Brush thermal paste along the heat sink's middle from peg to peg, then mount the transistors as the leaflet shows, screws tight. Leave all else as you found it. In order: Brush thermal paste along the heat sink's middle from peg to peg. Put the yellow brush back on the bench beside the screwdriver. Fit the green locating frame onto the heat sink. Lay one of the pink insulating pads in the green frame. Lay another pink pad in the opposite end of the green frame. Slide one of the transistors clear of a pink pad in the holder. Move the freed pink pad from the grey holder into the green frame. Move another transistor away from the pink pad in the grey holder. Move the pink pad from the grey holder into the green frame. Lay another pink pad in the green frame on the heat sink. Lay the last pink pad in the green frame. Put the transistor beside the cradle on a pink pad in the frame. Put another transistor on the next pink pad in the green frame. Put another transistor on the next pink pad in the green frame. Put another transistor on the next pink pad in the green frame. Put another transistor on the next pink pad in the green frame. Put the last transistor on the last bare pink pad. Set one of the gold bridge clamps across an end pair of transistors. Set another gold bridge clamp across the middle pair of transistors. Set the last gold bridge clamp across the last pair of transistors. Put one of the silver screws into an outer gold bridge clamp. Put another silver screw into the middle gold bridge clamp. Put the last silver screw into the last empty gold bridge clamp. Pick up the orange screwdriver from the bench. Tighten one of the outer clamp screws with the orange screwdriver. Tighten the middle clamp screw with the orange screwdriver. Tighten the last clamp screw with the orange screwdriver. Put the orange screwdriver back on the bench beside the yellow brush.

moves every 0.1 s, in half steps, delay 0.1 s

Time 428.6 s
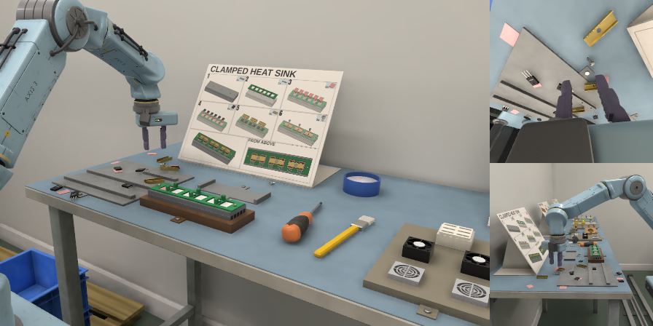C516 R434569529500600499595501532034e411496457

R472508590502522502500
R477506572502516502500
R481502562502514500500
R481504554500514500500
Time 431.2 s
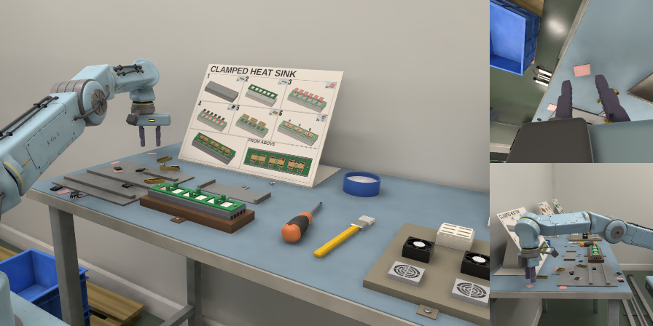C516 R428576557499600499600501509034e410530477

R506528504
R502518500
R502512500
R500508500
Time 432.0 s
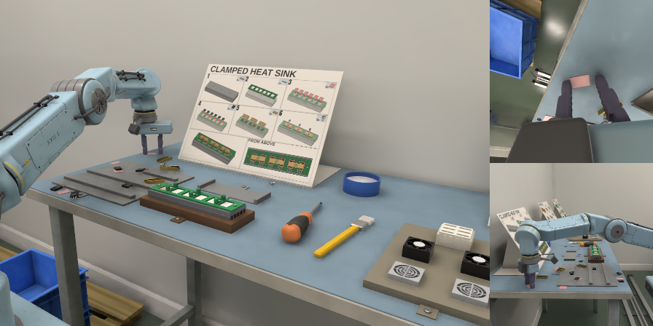C516 R429581557500600500600500508033e410529477

hold
hold
R500502500500500500496
hold
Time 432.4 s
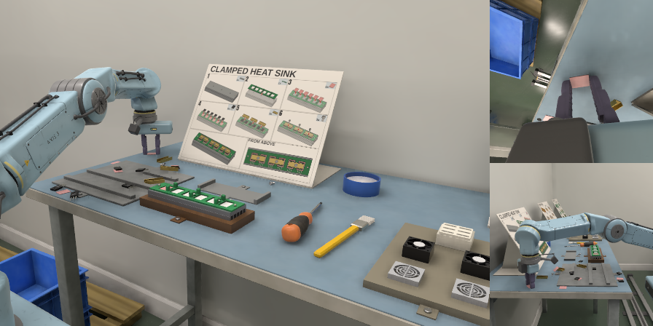C516 R429581557500600500600500508026e410529477

hold
hold
R500490502
R500476500
R502458496
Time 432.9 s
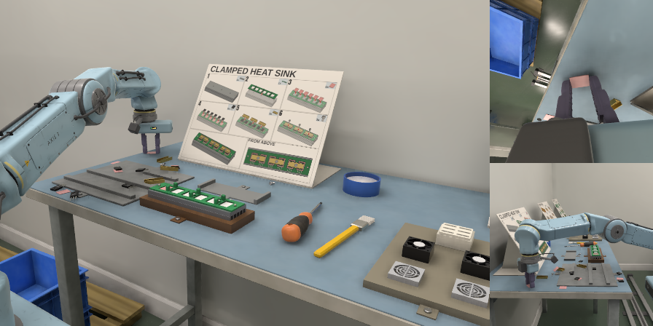C516 R429579557500600500600500508026e410529477

R504448490500498500500
R512462478498494500500
R519480466498492500500
R525490456500492500500
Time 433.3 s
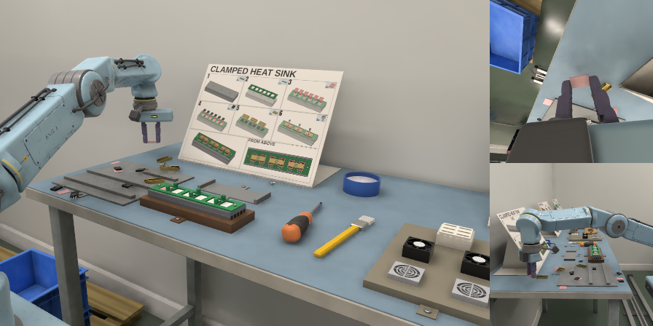C516 R431571553500600500599500512026e410520473

R529492444500490500500
R535494435500488500500
R539496425500484500500
R546494411500480500500
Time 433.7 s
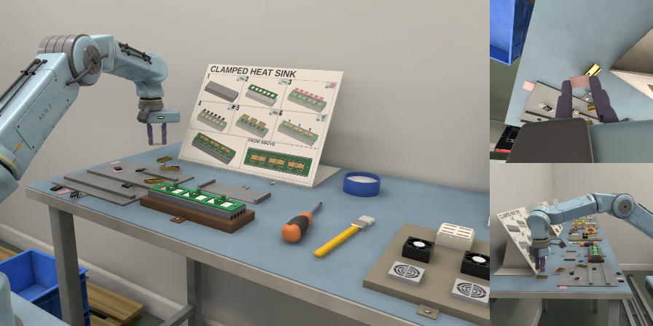C516 R437570539500600500598500522026e413502462

R554492399500480500500
R554492395500480500500
R552494397498478500500
R552494397498478500500
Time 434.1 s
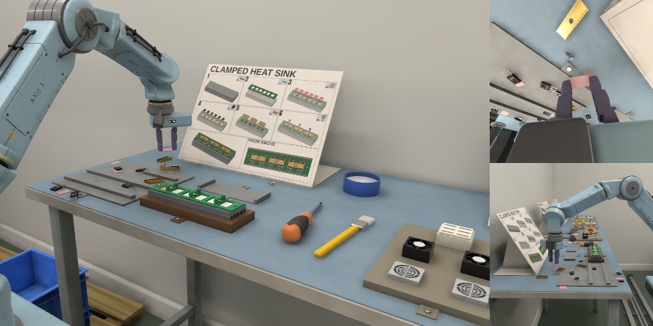C516 R448568516500600500593500537026e418487446

R554494397500480500500
R554492397500480500500
R554494397498478500500
R552494397498478500500e509468438
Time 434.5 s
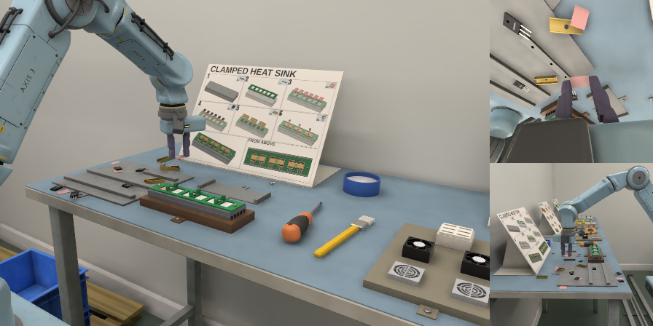C516 R459567493500600500586500552026e422478431

R552494397500480500500e505472440
R554492397500480500500
R554494397500478500500
R552494397500478500500
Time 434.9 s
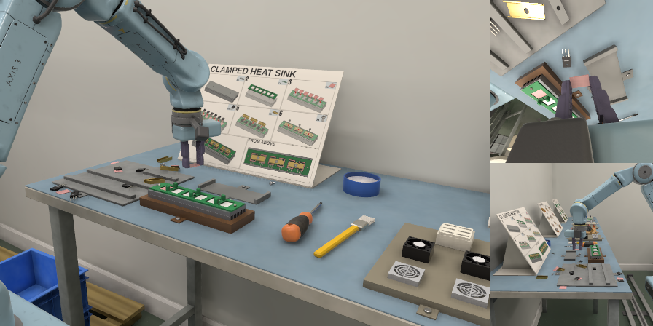C516 R471565470499600501576500565026e424472417

R552494399498480500500
R552492397498480500500
R552494399500480500500
R548494405500480500500
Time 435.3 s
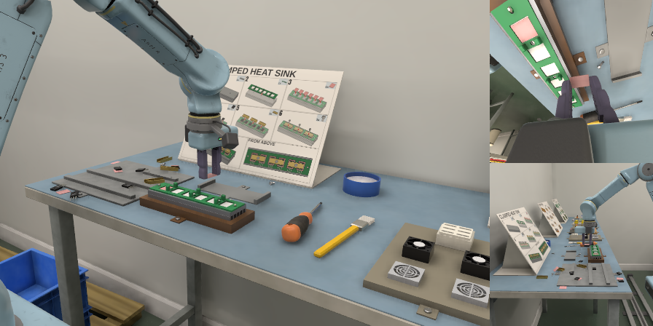C516 R481564448499600501565500576026e426469406

R541498419500482500500
R531502437500488500500
R521510460498492500500
R510518480
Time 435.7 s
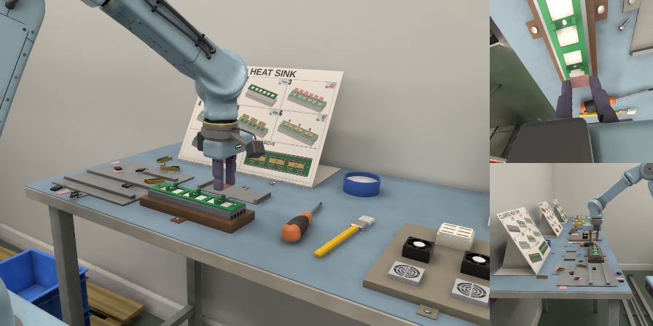C516 R488564434499600500557500582026e428469401

R504520494
R502516500
R500510500
hold
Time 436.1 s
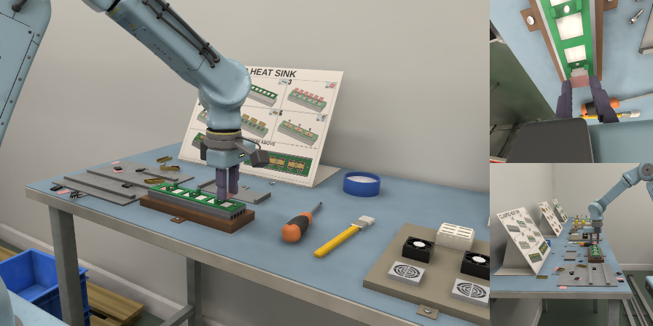C516 R489568433499600500556501583026e430470402

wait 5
R500502500
hold
R502504500
R502506500500500498500
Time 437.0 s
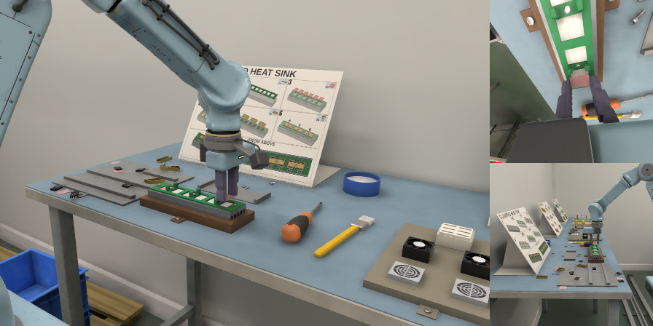C516 R489568433499600500556501583026e430470402

R500508500
R500508500
R500508500
R500508500
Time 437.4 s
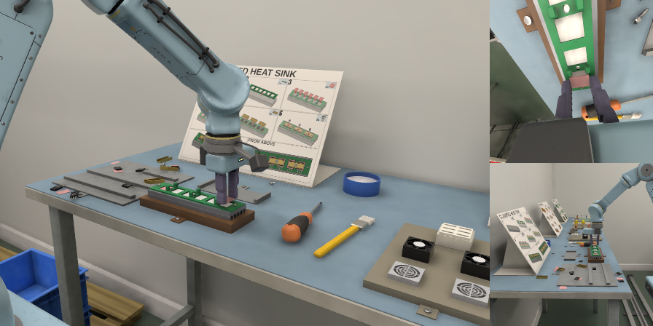C516 R489570433500600500556500583026e430470402

R500506500
R500504500
hold
hold
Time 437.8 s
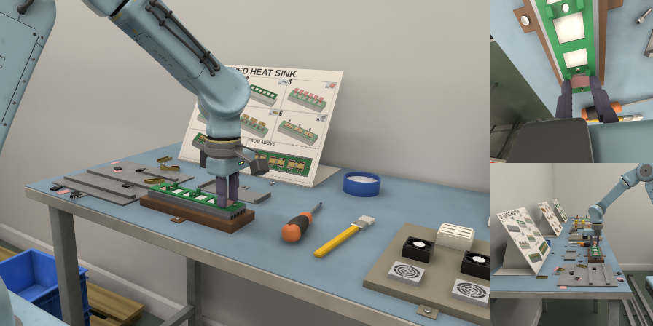C516 R489571433500600500556500583026e431470403

hold
R498500500
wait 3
R500500500500500500510
R500500500500500500503
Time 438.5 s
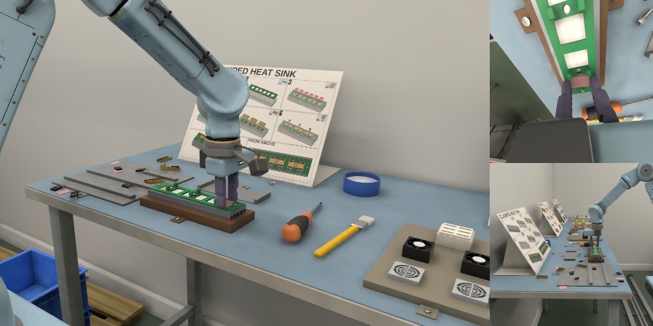C516 R489571433500600500556500583026e431470403

hold
hold
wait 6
R500500500500500500495
hold
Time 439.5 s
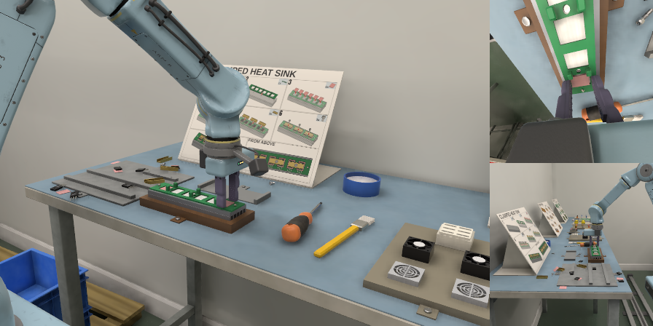C516 R489571433500600500556500583028e431470403

hold
R500500500500500500496
hold
hold
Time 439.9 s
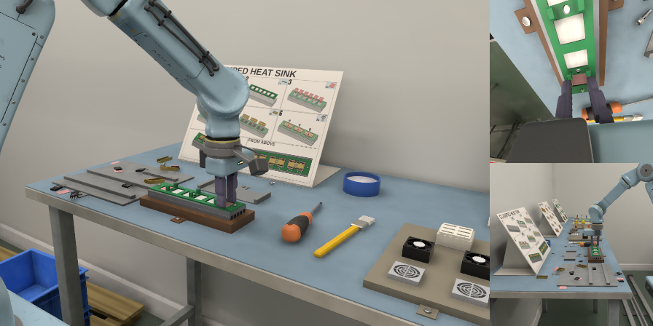C516 R489571433500600500556500583022e431470403

hold
hold
hold
R502500500
hold
hold
R500500498
hold
hold
hold
R500500500500500500505
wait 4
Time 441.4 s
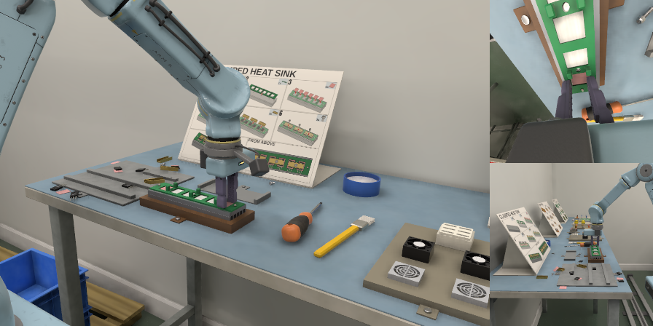C516 R489571433500600500556500583022e431470402

hold
hold
hold
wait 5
R500488500
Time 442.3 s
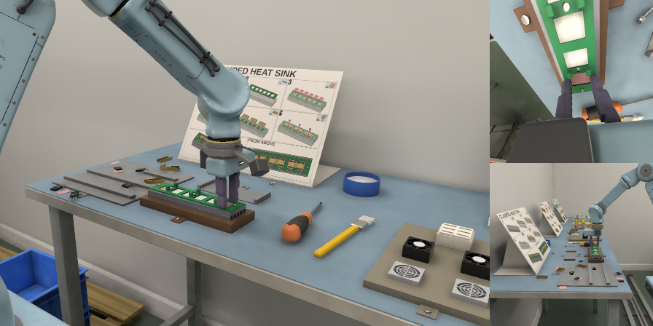C516 R489571433500600500556500583027e431470402

R500474502
R496458504
R490450510
R476462524500504500500
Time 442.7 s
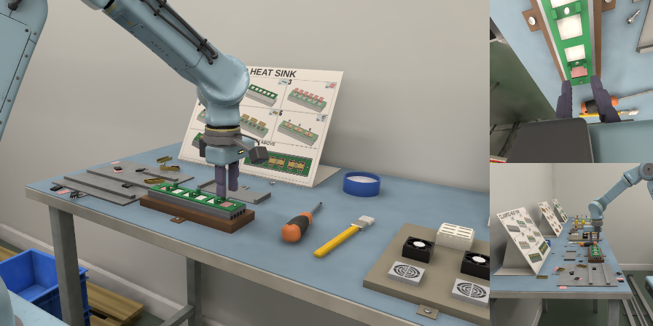C516 R488563434500600500557500582027e427468401

R461484539500508502500
R443496559500512502500
R429498573500514500500
R419500581500516500500
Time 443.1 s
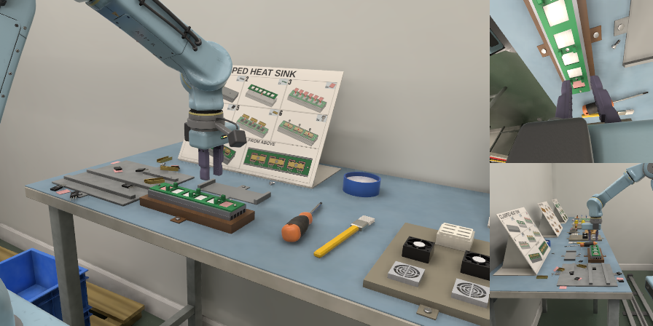C516 R476561446500600500563500577027e421467403

R417500583500518500500
R417500583500516500500
R419500583500516500500
R419500583502516500500
